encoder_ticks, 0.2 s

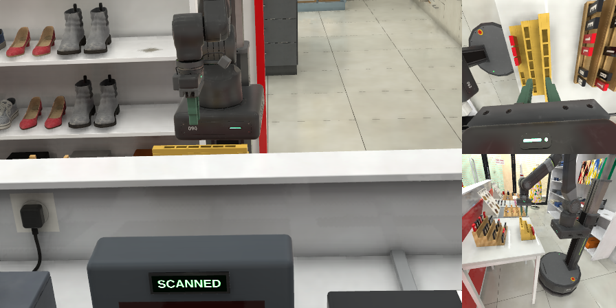R joints -7 27 103 0 50 -83, 461 -13 172, 0 1 -100, 100 1 0, 26. Torso joints 475. Base. Camera 2020 252 751, -91 -10 -40, -9 99 -5
1966,2351,3216,2052,2622,1100,26,475,0,0,2048

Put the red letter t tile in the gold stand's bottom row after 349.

2001,2417,3108,2051,2668,1071,26,475,0,0,2048
